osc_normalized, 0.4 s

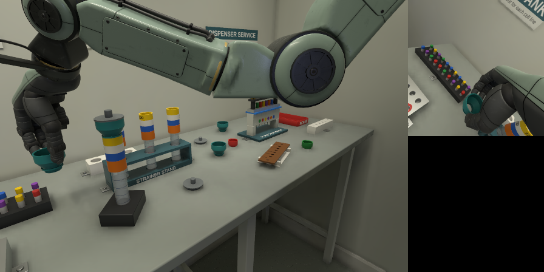R 277 662 159, 0 1 -100, 74 67 0, 44, tips 20 25 148, 31 88 150, 8 88 150, -13 50 68. Base. Camera -181 452 320, 92 -20 -33, -22 -98 -3

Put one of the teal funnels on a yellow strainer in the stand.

[0.378, -0.196, 0.392, -0.003, -0.002, 0.056, 0.49, 0.000, 0.000, 0.000, 0.000, 0.000, 0.000, 0.000, 0.000, 0.000, 0.000, 0.000, 0.000, 0.000, 0.000, 0.000]
